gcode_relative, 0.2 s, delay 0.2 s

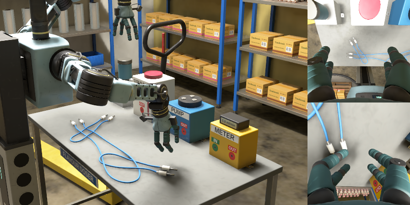R 344 -419 895, 27 -1 -96, 85 47 24, 39, tips 19 -28 131, 19 28 131, -19 28 131, -19 -28 131. L 476 79 1209, 0 0 -100, 0 -100 0, 112, tips 19 66 131, 19 -66 131, -19 -66 131, -19 66 131. Base. Camera -508 -1514 1568, 55 76 -34, 81 -58 -1

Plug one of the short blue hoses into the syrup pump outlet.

T1 G91 G1 X-10.1 Y2.3 Z-1.1 A0.5 B3.2 C2.4 S39.5
